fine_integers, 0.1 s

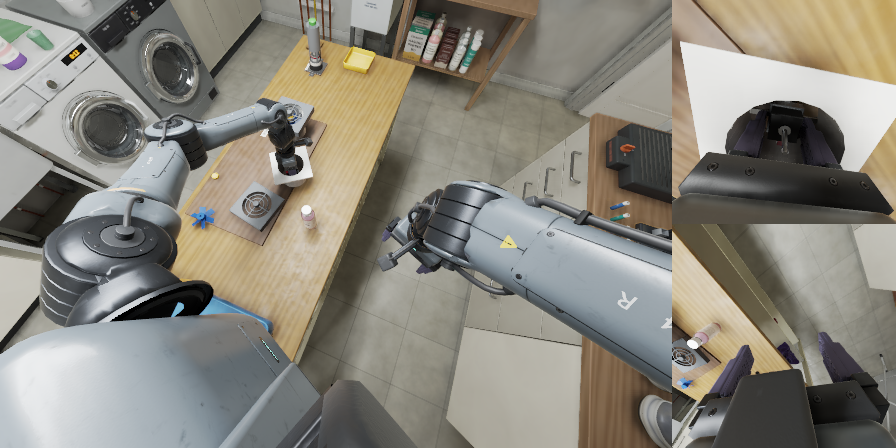R 392 11 349, 0 0 -100, 0 -100 0, 94. L 436 543 48, -1 0 -100, -50 -87 1, 48. Base. Camera 198 39 855, 24 24 -94, 72 -70 0
39162,1101,34941,31416,0,4,9400,43588,54314,4838,30284,-8146,-127,4820,0,0,0

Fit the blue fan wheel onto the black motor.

39165,1099,34954,31416,-1,6,9400,43588,54306,5149,30290,-8152,-113,5320,10,29,3
